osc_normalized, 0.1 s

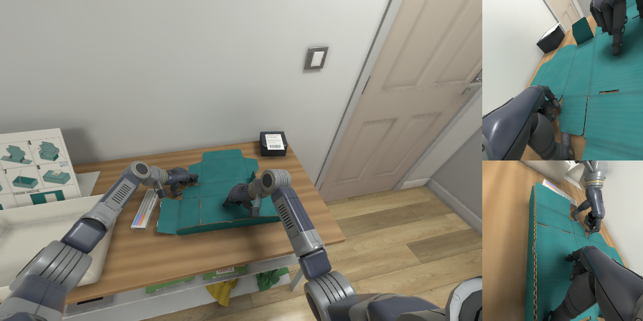R 519 -40 12, 1 0 -100, 49 87 0, 75, tips 15 -14 121, 15 108 123, 6 44 74, -10 40 66, -22 39 60. L 644 162 0, 8 -11 -99, -59 79 -14, 30, tips 15 -16 107, 16 -78 107, 6 -44 75, -10 -40 66, -21 -39 60. Base. Camera 113 -8 658, 72 -7 -69, -10 -99 0

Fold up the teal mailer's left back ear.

[0.000, 0.002, 0.000, 0.000, 0.000, 0.000, -0.26, 0.000, 0.000, 0.000, 0.000, 0.000, 0.000, 0.000, 0.000, 0.000, 0.000, 0.000, 0.000, 0.000, 0.000, 0.000, 0.002, -0.015, 0.001, 0.000, 0.000, 0.000, 0.39, 0.000, 0.000, 0.000, 0.000, 0.000, 0.000, 0.000, 0.000, 0.000, 0.000, 0.000, 0.000, 0.000, 0.000, 0.000, 0.000, 0.000, 0.000]
